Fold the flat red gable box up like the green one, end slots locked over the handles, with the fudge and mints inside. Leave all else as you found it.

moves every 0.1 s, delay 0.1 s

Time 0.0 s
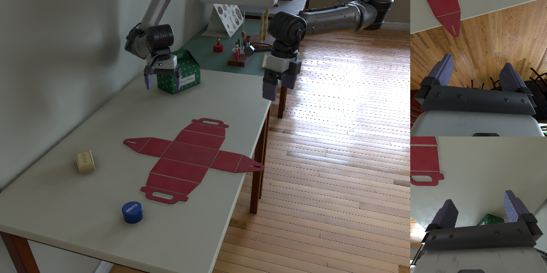C532 R460635540500600500401500511094e427618610 L550612484498600500563502578093e620564528

hold
R500499500 L500499500
R500495500e500495500 L500495500e500495500
R500490500e500490500 L500490500e500490500
R500485499e500485500 L500485500e500485500
R500482499e500482500 L500482500e500482500
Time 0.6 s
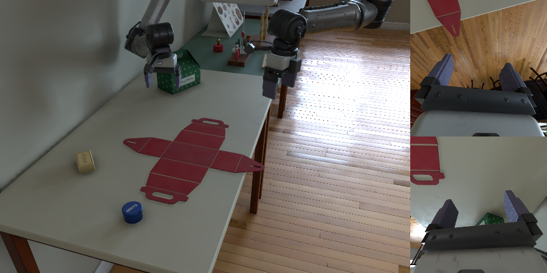C532 R460632541500600500401500511094e427615610 L550609484498600500563502578093e620561528

R500478500e500479499 L500477500e500478500
R500474500e499477498 L500473499e500476500
R500474500e499477499 L500474500e500477500
R500477500e500478500 L500478500e500478500
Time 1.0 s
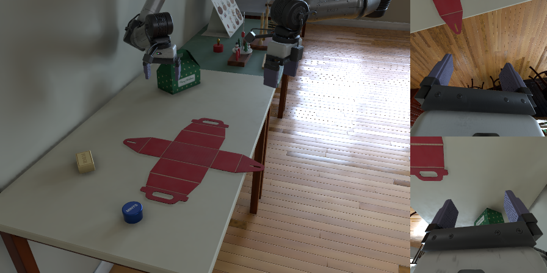C532 R460624540500600500401500511094e427608609 L550601484498600500563502578093e620554528

R500479501e501479501 L500480500e500479500
R500479501e500479500 L500479500e500479500
R500478500e500479500 L500478500e500479500
R500479500e500479500 L500479500e500479500
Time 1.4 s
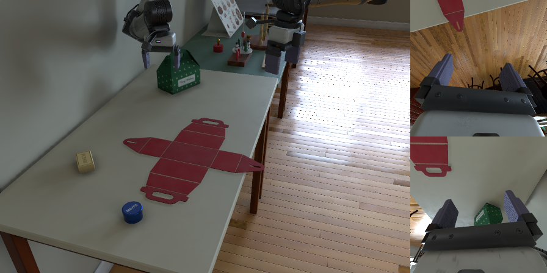C532 R460614541500600500401500511094e427599609 L550592484498600500563502578093e620545528

R500479500e500478500 L500478500e500478500
R500480500e500478500 L500479500e500478500
R500478500e500478500 L500478500e500478500
R500479500e500478500 L500479500e500479500
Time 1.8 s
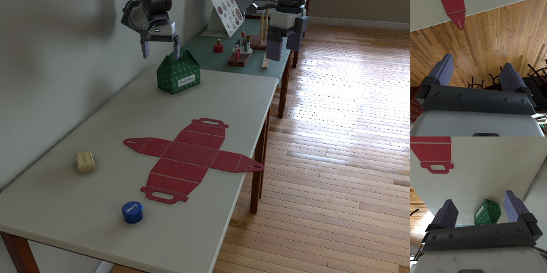C532 R460606540500600500401500511094e427590609 L550582484498600500563502578093e620536528

R501478500e500478500 L500479500e500479500
R500477500e500478500 L500478500e500478500
R500478500e500478500 L500478500e500478500
R500479500e500478500 L500478500e500478500
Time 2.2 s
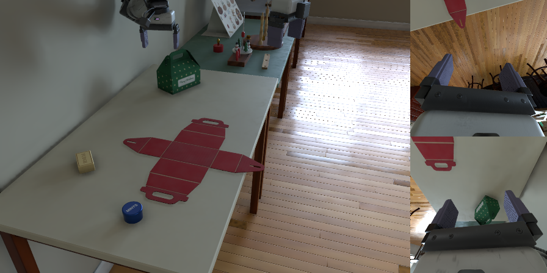C532 R460596541500600500401500511094e427581609 L550574484498600500563502578093e620527528

R500479500e500478500 L500479500e500478500
R500479500e500478500 L500479500e500478500
R500478500e500478500 L500478500e500478500
R500478500e500478500 L500478500e500478500
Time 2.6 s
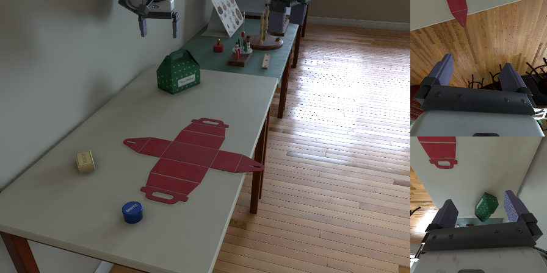C532 R460586540500600500401500511094e427569609 L550563484498600500563502578093e620515528

R500477500e500478500 L500478500e500478500
R500478500e500478500 L500478500e500478500
R500478500e500478500 L500478500e500478500
R500481500e501479501 L500480500e500479500
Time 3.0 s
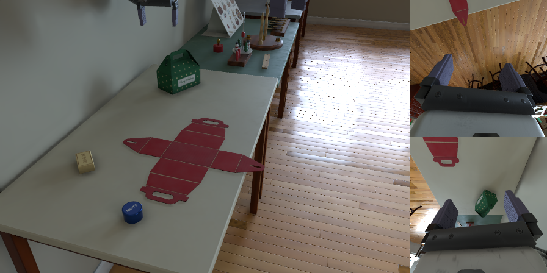C532 R460578540500600500401500511094e427562609 L550555484498600500563502578093e620509528

R500484500e501480502 L500484500e500480500
R500489500e501484502 L500489500e500485500
R500494500e500491501 L500494500
hold
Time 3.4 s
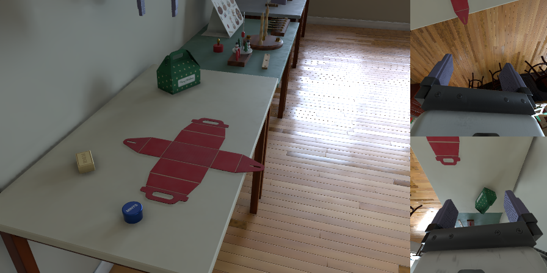C532 R460571540500600500401500511094e428554610 L550548484498600500563502578093e620501528

R500499500
hold
hold
hold
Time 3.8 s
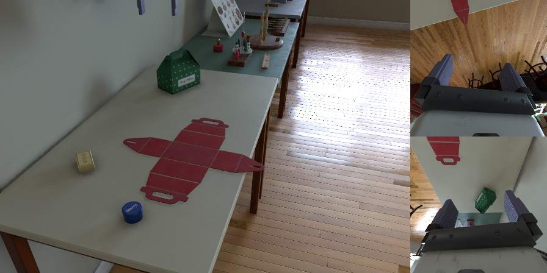C532 R460571540500600500401500511094e427554610 L550548484498600500563502578093e620500528

R510500503501503499500e502501499 L502503508500505499500
R522502507501508498500e505502499 L504508517500511498500
R533507516502514497500e508507504 L508517531500519497500
R538512525503520495500e506508511 L510523543500527495500
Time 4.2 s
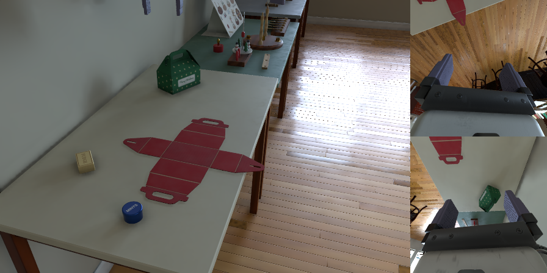C532 R467572543503600501402502521094e429555610 L551551490500600500574500568093e623501530

R539517534503525493500e501508519 L513529554499533494500
R536520538503527492500e495506526 L513531558498537494500
R531524541502528492500e490504532 L514533560497539494500
R525526543502529492500e487503538 L514533560497539494500
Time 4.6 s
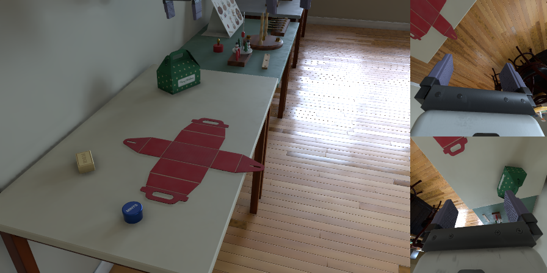C532 R481579557512599502415509551094e429557617 L556562510507600496595495529093e629504534

R520527545501529491500e492506549 L513533560496538495500
R499500501500500500500 L499500501500500500500
L492486476
hold
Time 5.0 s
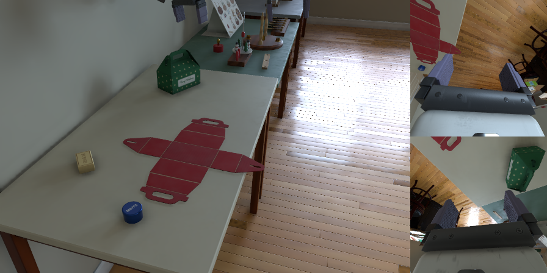C532 R485583563517599501424512564094e427558624 L558567519509599491599492508093e633506537

hold
hold
hold
R500500500
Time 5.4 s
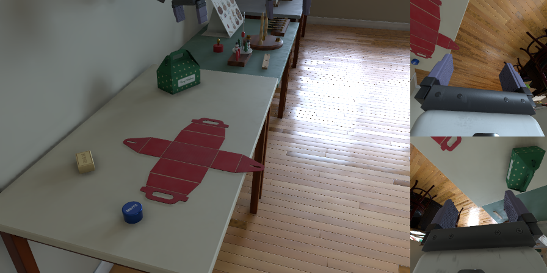C532 R485583563517599501424512564094e427558624 L558567520509599492599491508093e633506537

R502501501500501499500
R505503502499502497500
R509505504499504496500e509507512
R512508506498505494500e514510518
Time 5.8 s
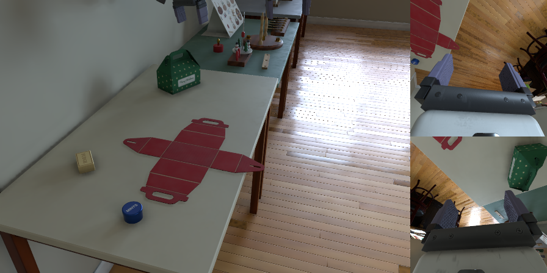C532 R486584564520598499426515566094e428559626 L557567520509599492599492508093e633506537

R515510508498507492500e517512524
R516511510498509491500e520513528
R517512511498510491500e524513533
R516513513498512491500e526513538
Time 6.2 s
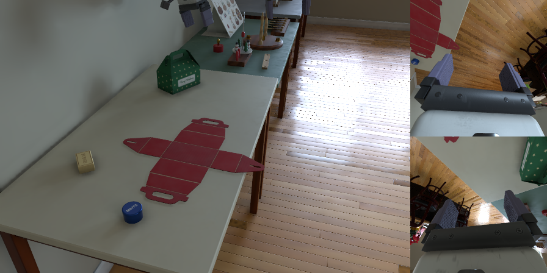C532 R493588568531595494437525573094e436565638 L557567520509599492599492508093e632506537

R514514515498514490500e529511542
R512515517498516491500e531508546
R510516519498517492500e533504549
R506516521499518493500e533500550
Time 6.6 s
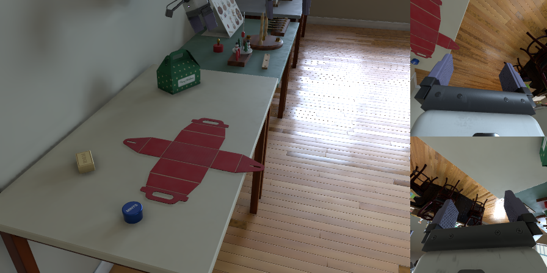C532 R497594574540590485455533583094e445568652 L557567520509599492599492508093e633506537

R501517524500518494500e534496551
R498517527501518496500e534492550
R495517529501518498500e533488549
R493516531502518499500e531485546
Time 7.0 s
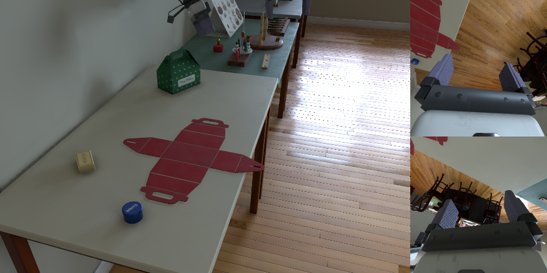C532 R497602586541587474484535592094e462565678 L558567520509599492599492509093e633506537

R491515531502516501500e529482542
R490514531502515502500e527481538
R489513530503513502500e524481533
R489511529503511502500e521482528
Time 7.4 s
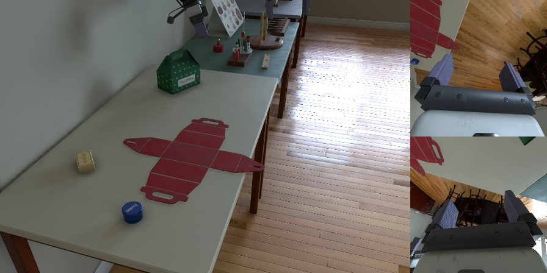C532 R493607597534588469502533594094e470559691 L558567520509599492599492509093e633506537

R491508525502509503500e517483523
R493506520502507503500e513486518
R495504514502504502500e509490512
R496502508501502501500e506494507
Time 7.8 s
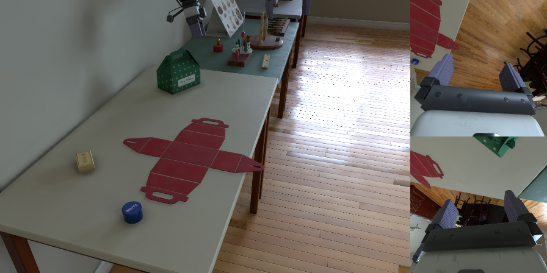C532 R489610607527591468513529595094e478552702 L558567520509599492599492509093e633506537

Re503498503
R500500501
hold
hold
L501504507500505500500
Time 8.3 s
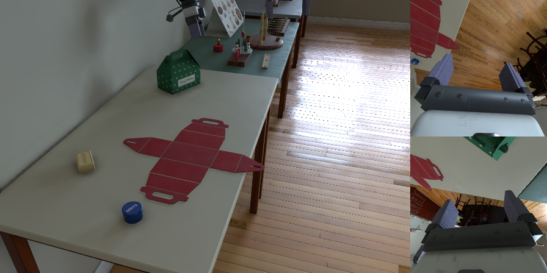C532 R489610608527591468513529595094e479551703 L557567520509599492599492508093e632506537

L503509516499511499500
L506517530497521498500
L508524541496529497500
L510530551495535497500e507512510
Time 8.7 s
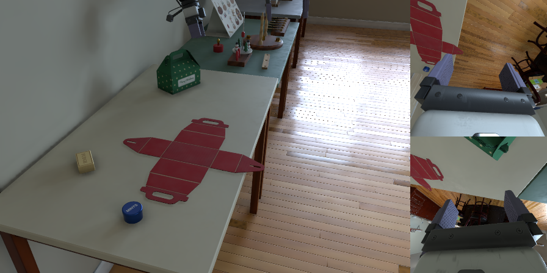C532 R489610608527591468513529595094e478551703 L559572528509599487599490487093e634508539

L511532556494539497500e507514511
L510533559493541498500e506518513
L509533560494541499500e505522515
L509533560494541500500e505522516
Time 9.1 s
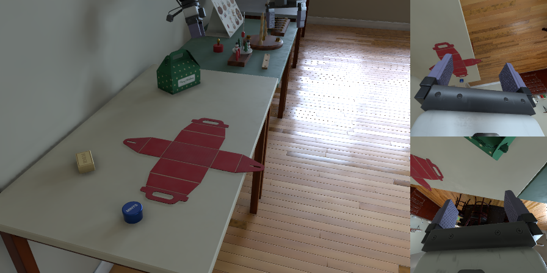C532 R489610608527591468513529595094e478551703 L562586552502597475577483438093e637514544

L509533558493541501500e504523517
L509533559493541503500e506524521
L508533559494540504500e514526532
L508530556495538504500e517523535
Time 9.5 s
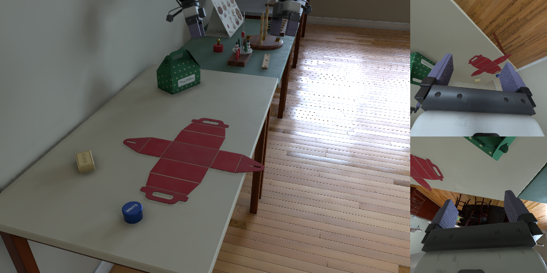C532 R489610608527591468513529595094e478551703 L566601579480593470524475406093e640527555

L508526550496533503500e515518533
L505519536497525503500e510512522
L503513523498516503500e507507515
L501506511499508501500e504503508
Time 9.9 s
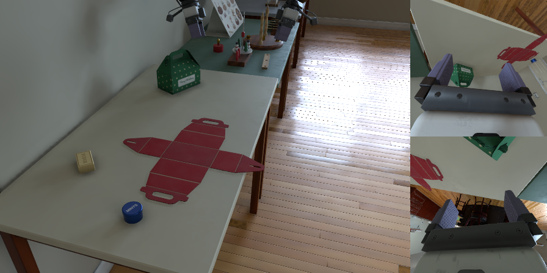C532 R489610608527591468513529595094e478551703 L568610596466591476489471405093e644533565

hold
hold
hold
hold
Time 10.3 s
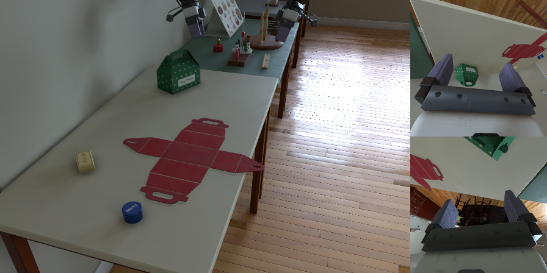C532 R489610608527591468513529595094e478551703 L568610597466591476486470405093e644533566

L500500500 B504500499
B512500498
B521500496
B529500494
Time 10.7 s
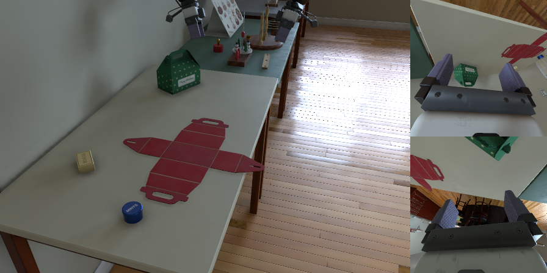C532 R487610604527591468514529595094e478551699 L566610593466591477486471405093e643533561

B537500492
B545500490
B552500489
B558501488
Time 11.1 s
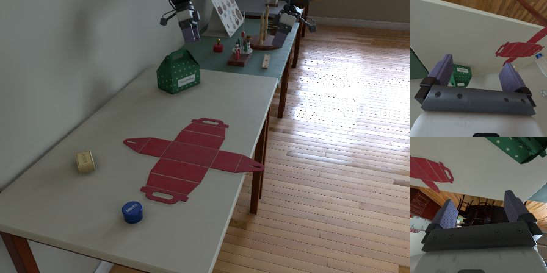C532 R482610588526591467516529594094e474551683 L560610575465591477484470406093e636533541

B563502487
B567502486
B570503485
B573504484
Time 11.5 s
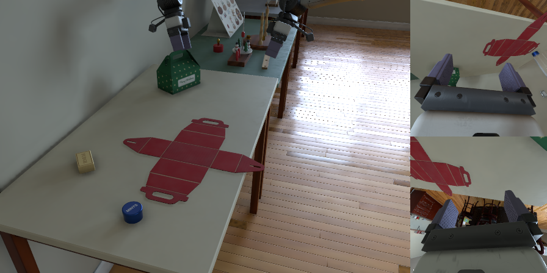C532 R473610564524591466520529594094e470551659 L551610547464591479480470407093e625533511

L501500499 B574505484
B574506485
B573506485
B570506485
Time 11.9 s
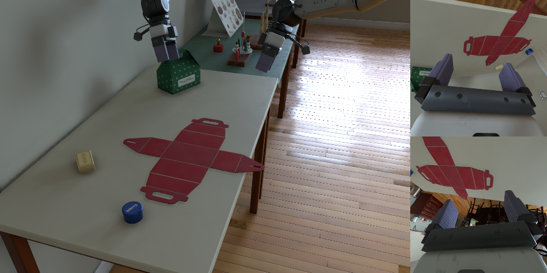C532 R463610536523591465524529593094e464551631 L540610516463591480476470408093e613533476

B567508485
B564508486
B559508488
B553508489
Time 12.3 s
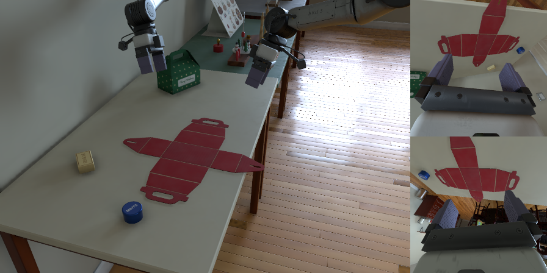C532 R454610512521591464528529591094e459551607 L531610488463591482472470409093e602533446

B546507490
B539505491
B531505493
B523504495
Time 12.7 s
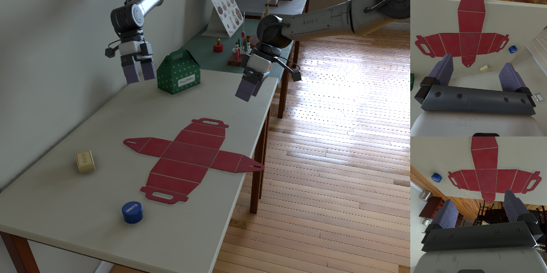C532 R449610497520591464530529591094e456551592 L524610471462591483470470409093e595533427

B514503497
hold
hold
hold
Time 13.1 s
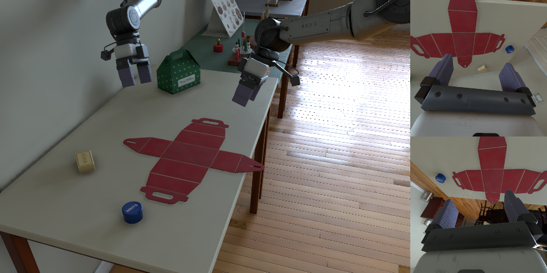C532 R448610493520591464531529591094e456551588 L524610467462591483469471410093e593533423

hold
hold
hold
hold
R492505496501504499483 L492504494501497500488
